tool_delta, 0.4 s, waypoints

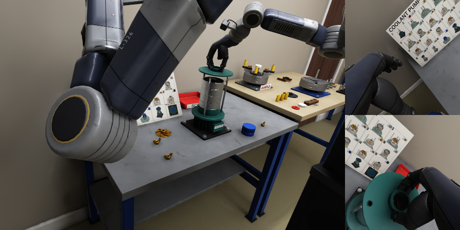R 200 204 908, 0 100 0, -56 0 83, 42, tips 15 19 124, 24 75 125, 6 76 125, -10 41 57, -22 41 51. L -164 155 590, 0 100 0, 41 0 -91, 96, tips 15 12 123, 21 -106 124, 4 -106 125, -13 -107 122, -28 -104 102. Base. Camera 491, 4 43 90, 100 -8 0

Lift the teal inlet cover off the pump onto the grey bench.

R406496480501500500485t504543483i497478494m500476491r500502499l500501499 L500500500500499500500 B499500500
